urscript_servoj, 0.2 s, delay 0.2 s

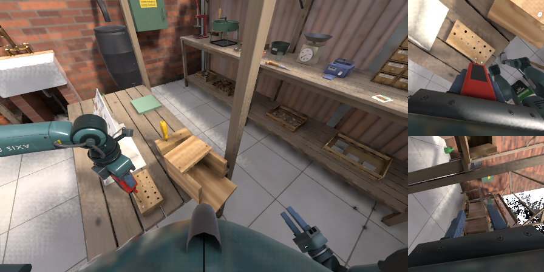R joints 27 57 -118 77 -99 -84 73, 316 -326 15, 91 41 0, -1 2 100, 51. L joints 95 65 -109 126 -97 77 -148, 353 251 203, -1 -1 -100, -50 -87 1, 42. Torso joints 480. Base. Head 0 44. Camera 112 0 631, 72 0 -70, 0 -100 0
servoj([0.4757, 0.9971, -2.0513, 1.3523, -1.7195, -1.4641, 1.2754]) # right
rq_move(138) # right
servoj([1.6602, 1.1258, -1.9094, 2.2035, -1.6854, 1.3372, -2.5797]) # left
rq_move(158) # left
set_torso([0.480])
set_base([0.000, 0.000, 0.0000])
set_head([0.0003, 0.7684])

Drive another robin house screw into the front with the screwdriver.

servoj([0.4762, 0.9969, -2.0511, 1.3525, -1.7191, -1.4629, 1.2751]) # right
servoj([1.6451, 1.1220, -1.9151, 2.1952, -1.6998, 1.3236, -2.5806]) # left
rq_move(181) # left
set_base([0.000, 0.000, -0.0001])
